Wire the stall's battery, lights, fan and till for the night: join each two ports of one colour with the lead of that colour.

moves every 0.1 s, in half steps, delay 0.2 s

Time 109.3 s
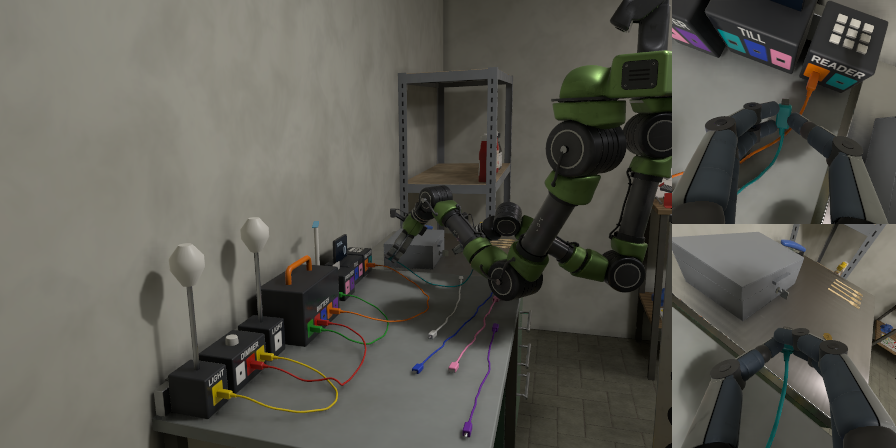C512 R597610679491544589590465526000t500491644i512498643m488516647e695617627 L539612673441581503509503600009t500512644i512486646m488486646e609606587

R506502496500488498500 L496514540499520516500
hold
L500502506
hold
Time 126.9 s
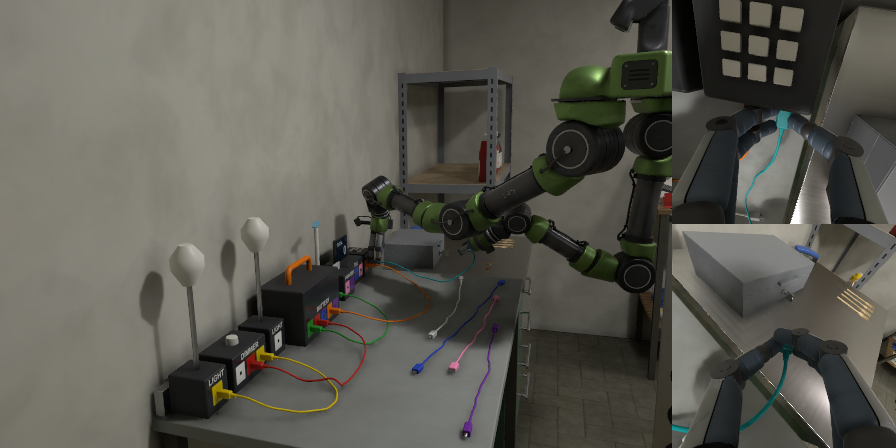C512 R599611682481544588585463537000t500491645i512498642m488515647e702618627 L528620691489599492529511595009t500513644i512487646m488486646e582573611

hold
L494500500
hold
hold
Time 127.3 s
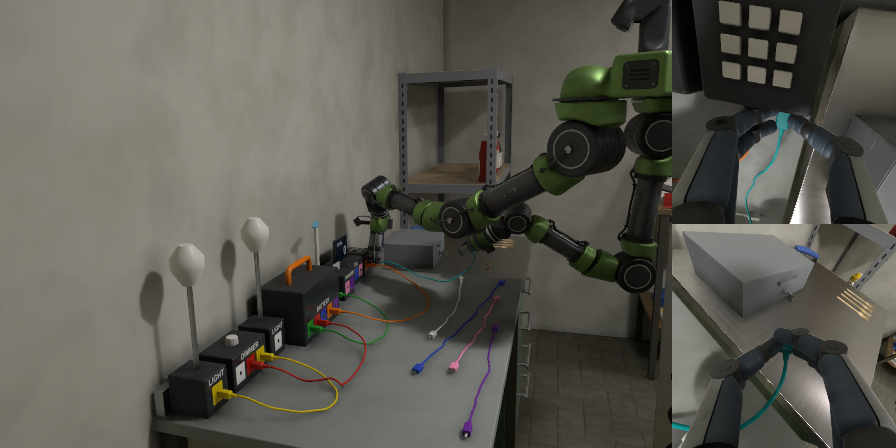C512 R600611682481544588585463537000t500491645i512498642m488515647e702618627 L528619691489599491529511595009t500512644i512487646m488486646e582572611

L492498500
L490498503
hold
hold
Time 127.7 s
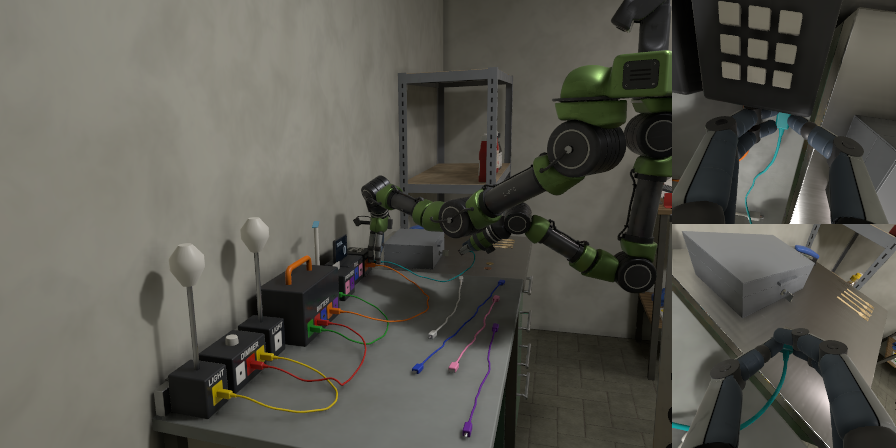C512 R600611682481544588585463537000t500491645i512498642m488515647e702618627 L528619691489599491529511595009t500512644i512487646m488486646e582572611

hold
hold
L496500498t500483492i500518492m500517493
L500500498t500501500i500501500m500501500
Lt500501500i500499500m500499500
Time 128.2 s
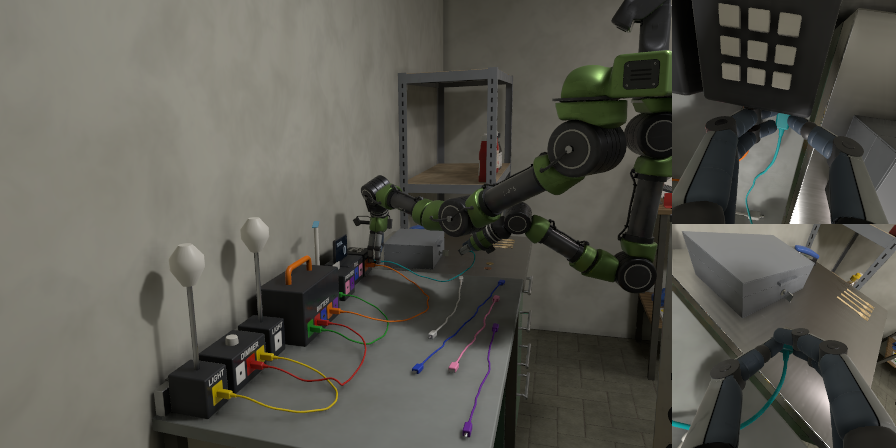C512 R600611682481544588585463537000t500491645i512498642m488515647e701618627 L528619691489599491529512595009t500512644i512487646m488486646e581571612

L500498498t500501500i500498500m500498500
hold
L504496496
L506498496
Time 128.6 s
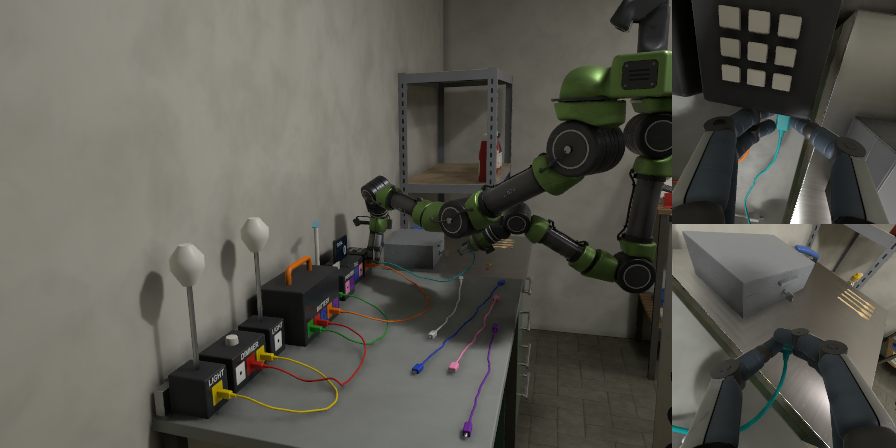C512 R599611682481544588585462537000t500491645i512498642m488515647e701618627 L527620691489599492529511595014t500515644i512485647m488484646e582572611

L506500496
L508502496
L508504496m500501499
Lt500499499
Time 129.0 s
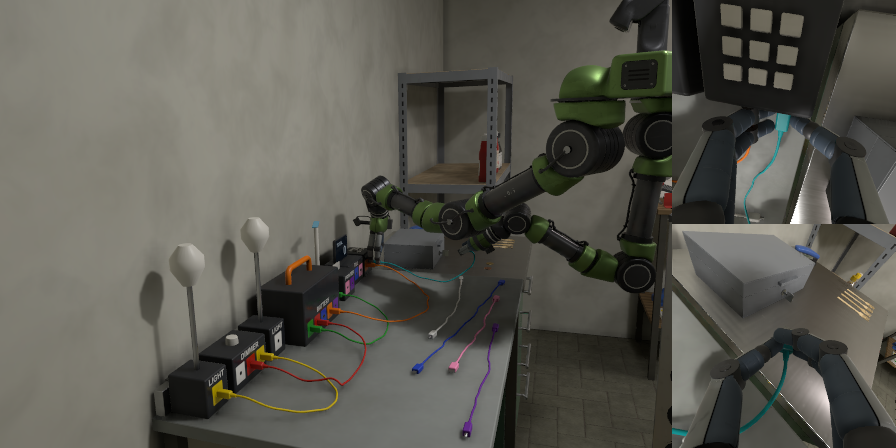C512 R599611682481544588585462537000t500491645i512498642m488515647e702618627 L528620691488599492529511595015t500515644i512484646m488483646e582573611

hold
hold
Lm500501500
hold
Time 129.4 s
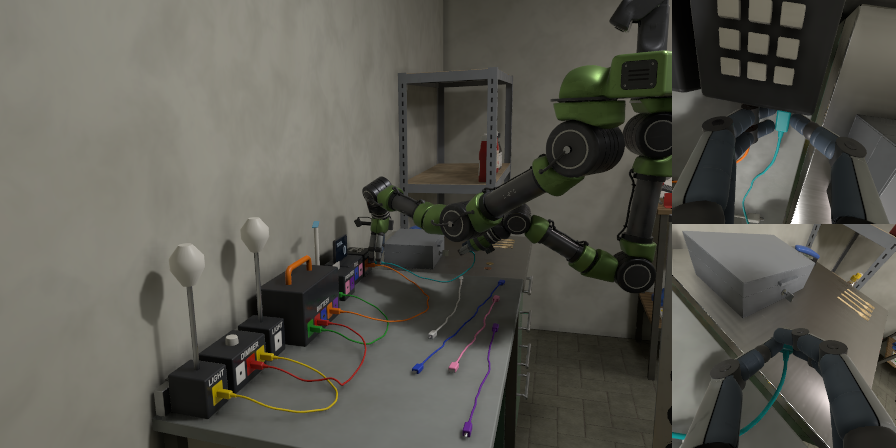C512 R599611682481544588585462537000t500491645i512498642m488515647e702618627 L528620691488599492529511595014t500515644i512484646m488483646e583574611

Lm500502500
hold
Lt500504502i500504500m500499501
Li500505500m500498501
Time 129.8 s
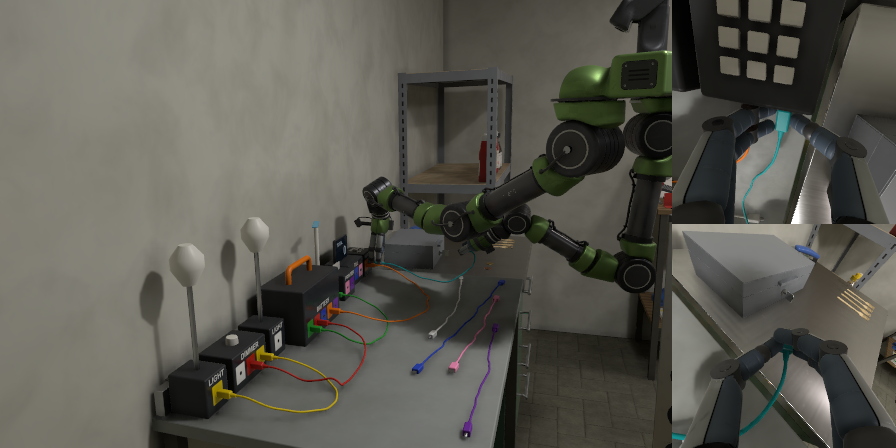C512 R599611682481544588585462537000t500491645i512498642m488515647e702618627 L529620691488599492529511595014t500515644i512484646m488483646e583574611

hold
Li500505500
Lt500501500i500505500m500499500
Li500505500
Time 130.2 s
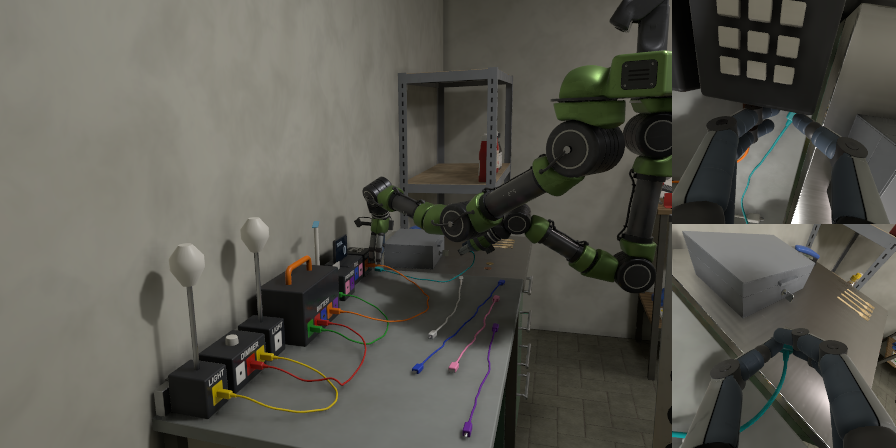C512 R599611682481544588585462537000t500491645i512498642m488515647e702618627 L529620691488599492529511595016t500518645i512488647m488482647e583574611

Li500505500
Lt500492498i500505498m500507498
Lt500477490i500515492m500519493
Lt500496500i500501500m500505500
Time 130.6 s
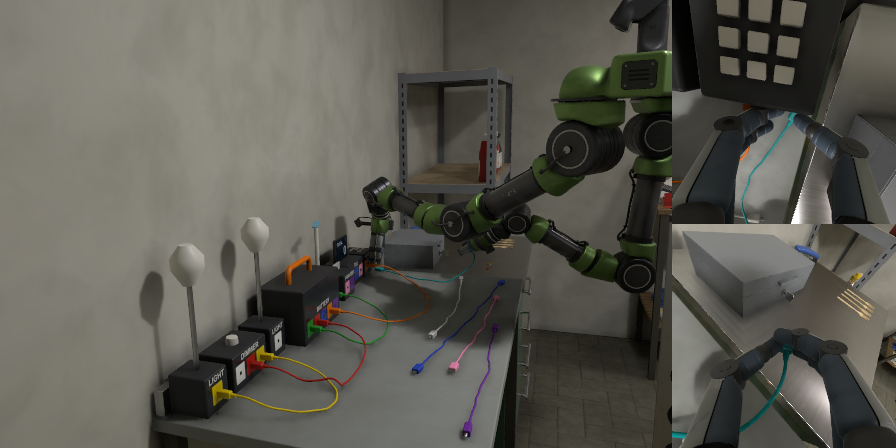C512 R599611682481544588585462537000t500491645i512498642m488515647e702618627 L529620691488599492529511595015t500519645i512493647m488481647e583574611

Lt500501503m500501502
Lt500504504m500498503
Lt500499501m500502501
Lt500496500m500504500
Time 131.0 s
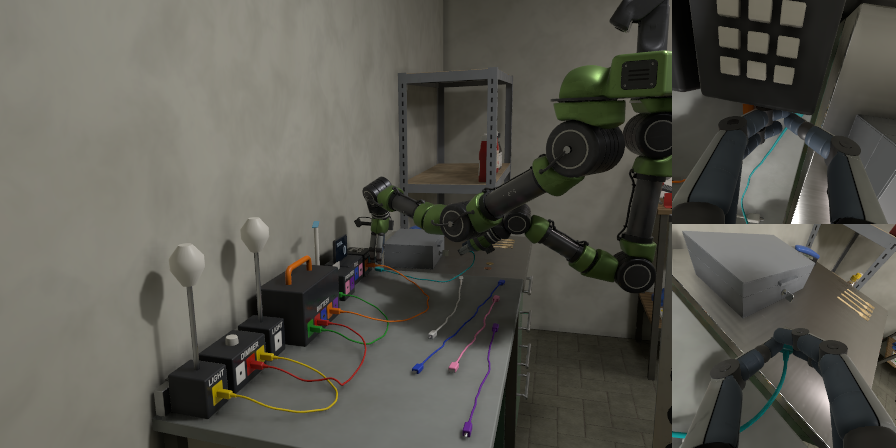C512 R599611682481544588585462537000t500491645i512498642m488515647e702618627 L529620691488599492529511595000t500510644i512498645m488490645e583574611

Lt500496500m500504500
L504498498t500496500m500504500
L510498495t500492496i500507497m500507497
L523496489t500478487i500519491m500518491
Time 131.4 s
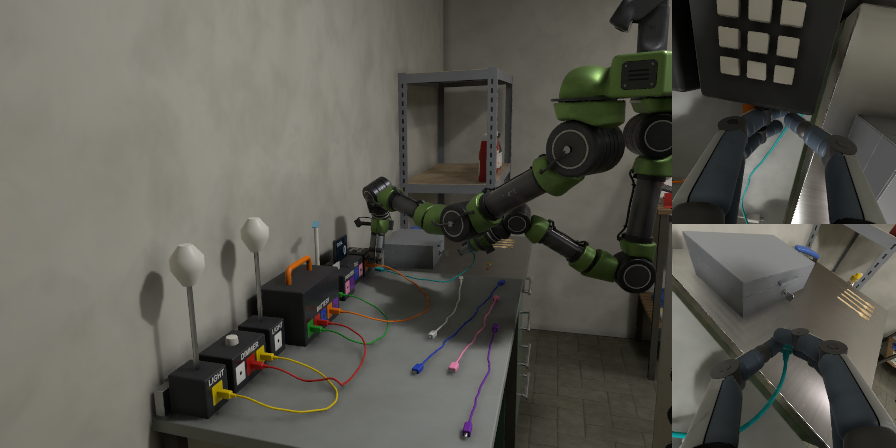C512 R599611682481544588585462537000t500491645i512498642m488515647e702618627 L529620691488599492529511595000t500508645i512496646m488492646e583574611

L541494482t500468475i500528482m500527483
L563496473504500500500t500473481i500523486m500521487
L578504462508500498500t500482489i500516491m500515492
L590508455512500497500t500492496i500506497m500507497
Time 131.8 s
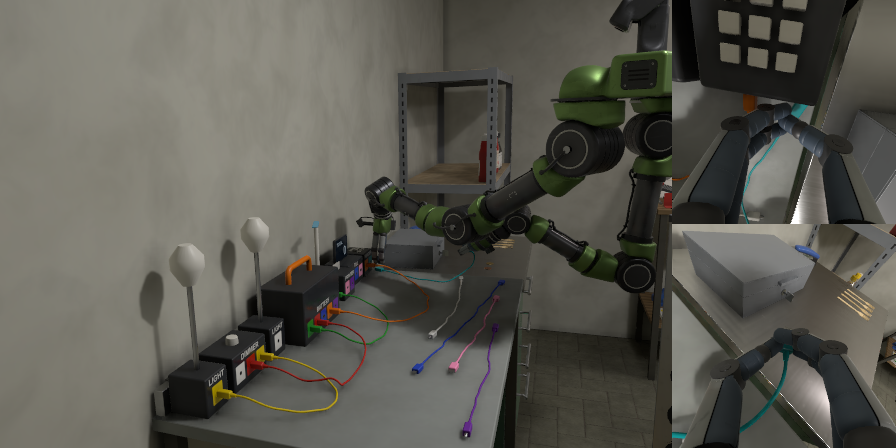C512 R599611682481544588585462537000t500491645i512498642m488515647e702618627 L531620690488599492529511595000t500500641i512501644m488499644e584577609

L592512453512500497500t500498499i500501500m500502500
Rt500512495m500476488 L594512451514500497500t500503501i500496502m500498501
L592514453512500497500t500508503i500492504m500493503
L576520462t500508503i500492504
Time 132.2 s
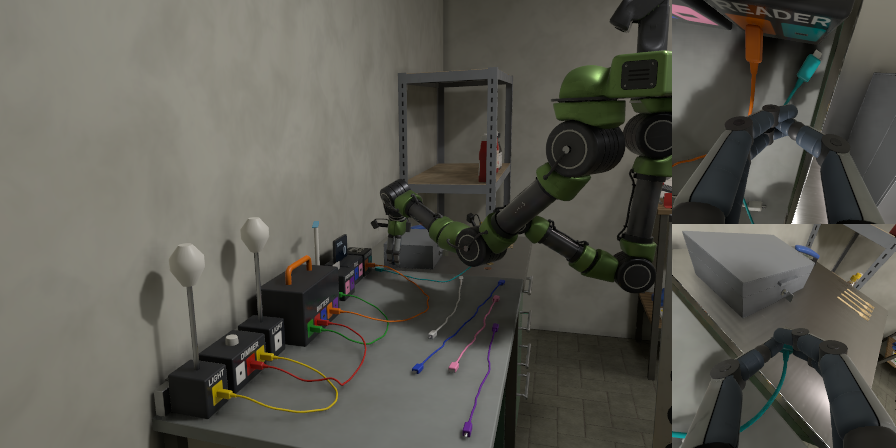C512 R599611682481544588585463537000t500491645i512498642m488515647e702618627 L544621684489599497529506595000t500498640i512505642m488501643e593590602

L557526473504500498500
L533524484i500493503m500494502
L520520491t500508502i500492503
Lt500512503i500488504m500490503
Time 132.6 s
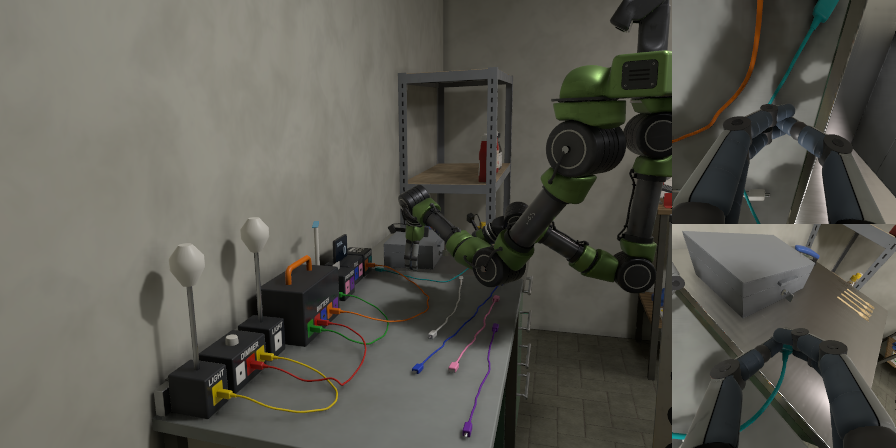C512 R599611682481544588585463537000t500491645i512498642m488515647e702618627 L556624678490599503529501596000t500500640i512503644m488499644e601600593

L506506496t500520504i500479505m500483504
Lt500525504i500473505m500478504
Lm500484501
Lm500488500
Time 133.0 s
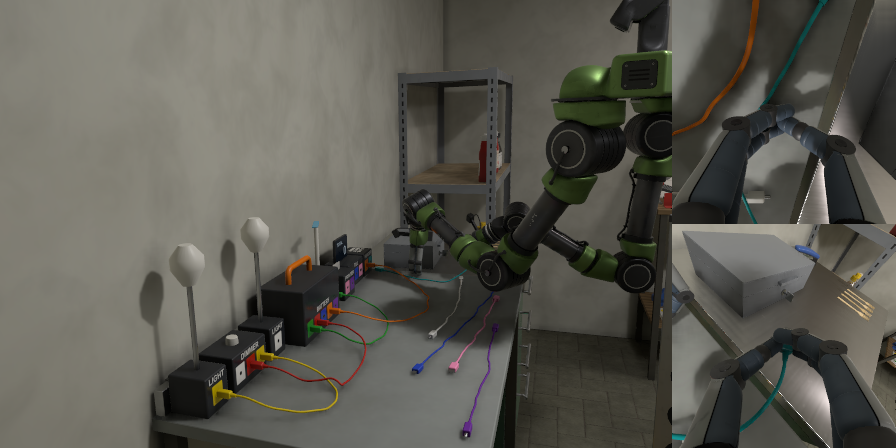C512 R599611682481544588585462537000t500491645i512498642m488515647e702618627 L558627677491600503529500596000t500505641i512500644m488492646e603602592

Lt500502501i500496500m500492500
Li500500499m500495500
Lt500498501i500501499m500497500
Li500502498m500499500
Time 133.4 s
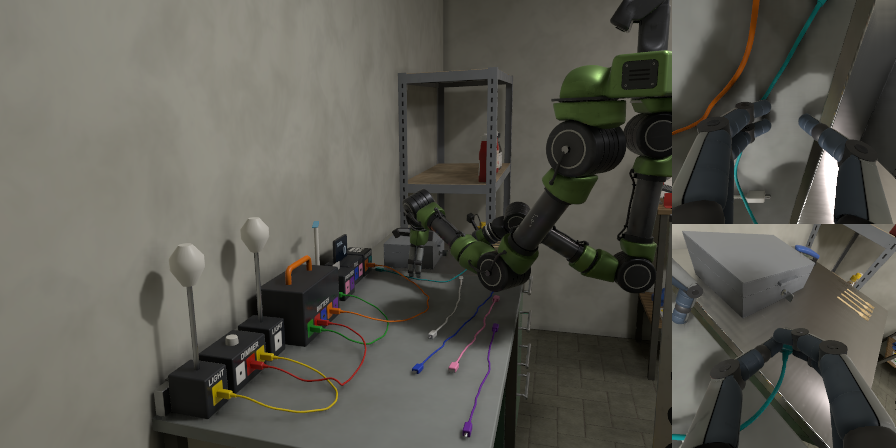C512 R599611682481544588585463537000t500491645i512498642m488515647e702618627 L558627677491600502529500596030t500525644i512477648m488478647e603602591

Rt500513494m500478489 Li500501499
L500498498m500501500
Lt500499500
L504496498m500502500
L508496496m500502500
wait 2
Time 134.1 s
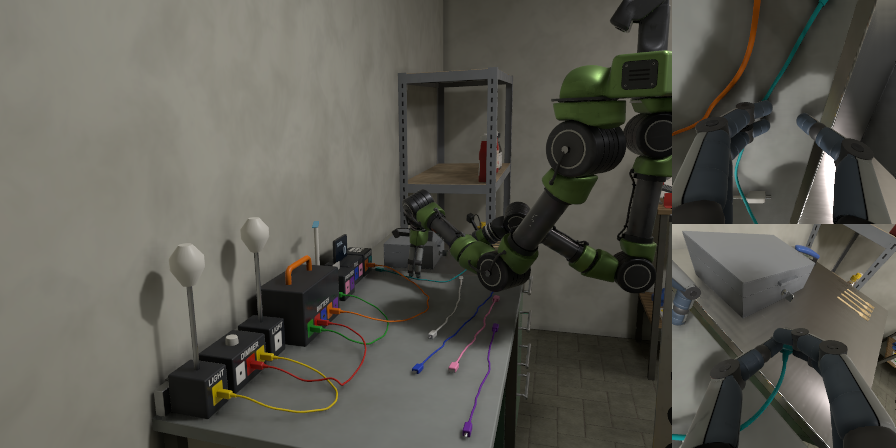C512 R599611682481544588585462537000t500491645i512498642m488515647e702618627 L558627677491600502529500596027t500523645i512479646m488478646e603602591

L504496498
hold
hold
hold
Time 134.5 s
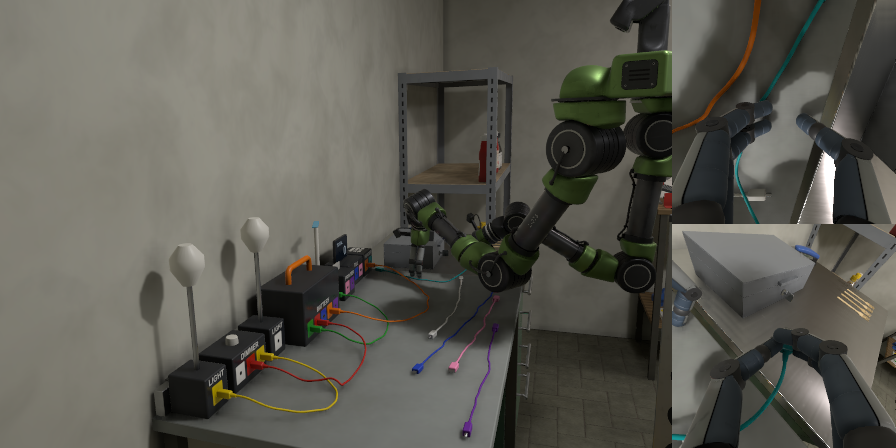C512 R599611682481544588585463537000t500491645i512498642m488515647e702618627 L559626677491600503529500596026t500522645i512479646m488479646e603603591

L494486500502512500500t500497500i500505500m500504500
L488474501502524502500
L480470501502530502500t500497500
L476476499502532502500t500497500i500503500m500503500
L472482499502530502500t500497500
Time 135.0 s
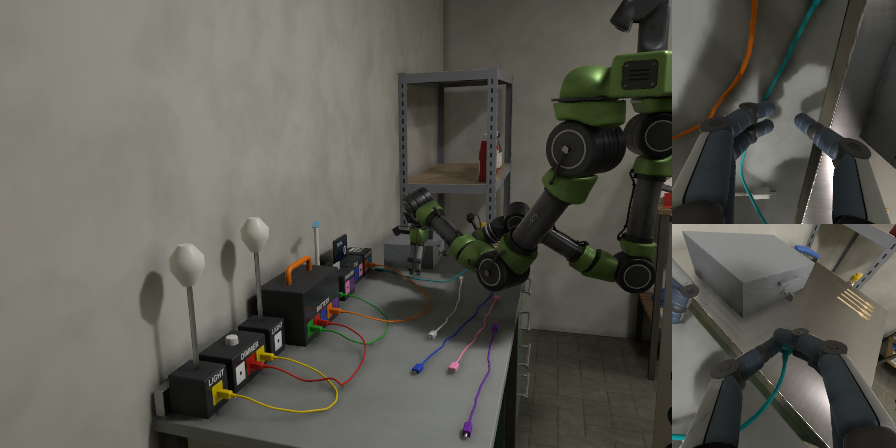C512 R599611682481544588585463537000t500491645i512498642m488515647e702618627 L558624677490599504536500593020t500520645i512483646m488482646e602602592

L472486499502530502500t500493498i500506498m500505498
L472492499502530502500t500499500i500501500m500501500
L474498499500530502500t500494498i500506498m500505499
L474502499500532502500t500486494i500512496m500512496
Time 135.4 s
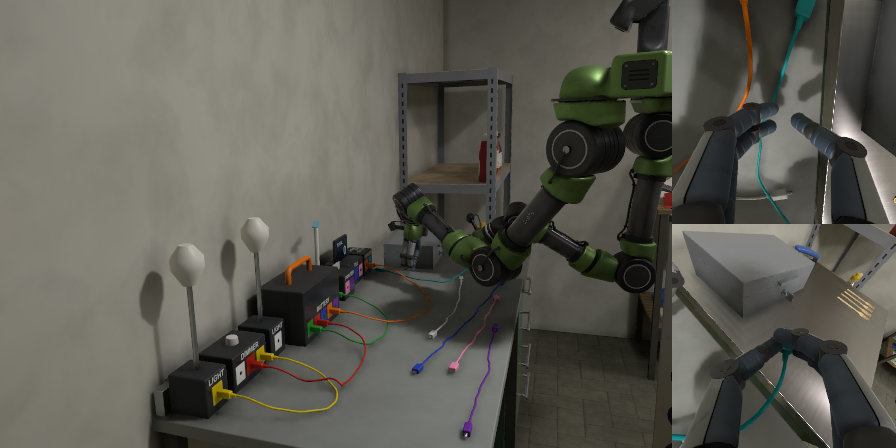C512 R599611682481544588585462537000t500491645i512498642m488515647e702618627 L554622677490599506551499586012t500515644i512487646m488486645e598599594

L476508499500532502500t500499500i500501500m500501500
L478516499t500506503i500494502m500496502
L484524501
L492528500
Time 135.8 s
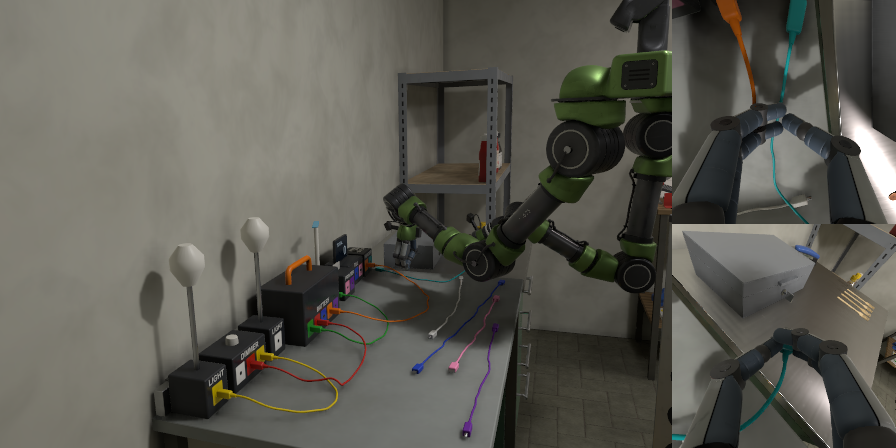C512 R599611682481544588585462537000t500491645i512498642m488515647e702618627 L549622677490599508564500577000t500508642i512493644m488491644e594596595

L496524500t500498501i500503501m500503501
L500518500t500496500
Lt500495500i500505500m500505500
Lt500495500i500506500m500505500
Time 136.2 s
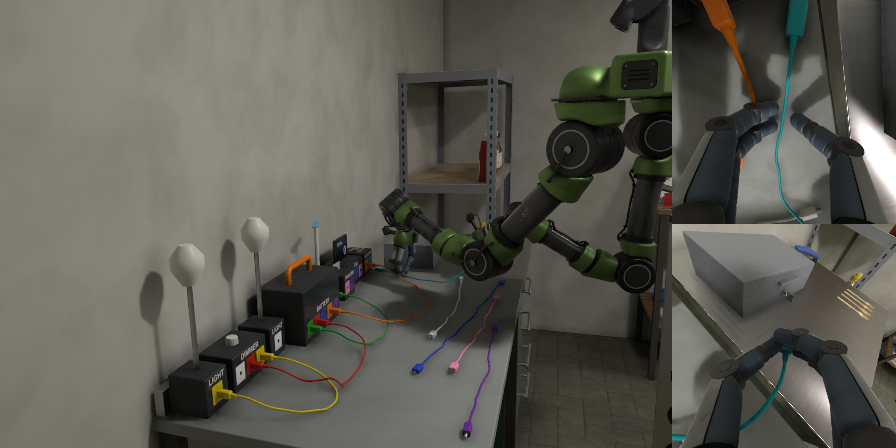C512 R599611682481544588585462537000t500491645i512498642m488515647e702618627 L548626677491599509567500574010t500514645i512487647m488487647e593596595

Lt500495500i500506500m500505500
L502506500t500495500i500505500m500505500
L504504500t500495500i500506499m500504500
L512502497502498500500t500495500i500506500m500504501
